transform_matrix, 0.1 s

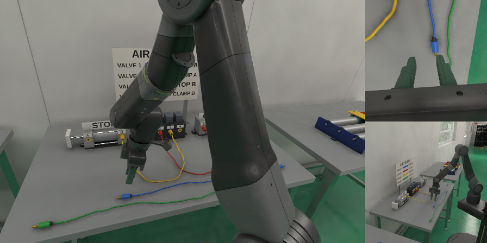R 312 367 931, -9 24 -97, -92 -38 -1, 32. Base. Camera -175 147 1423, 87 11 -47, 16 -98 7
matrix: 0.369 -0.925 -0.092 0.312 -0.893 -0.381 0.240 0.367 -0.257 -0.006 -0.966 0.931; gripper: 0.032
base: 0.000 0.000 0.000

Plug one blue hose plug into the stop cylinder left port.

matrix: 0.419 -0.901 -0.116 0.292 -0.870 -0.435 0.233 0.371 -0.260 0.003 -0.966 0.921
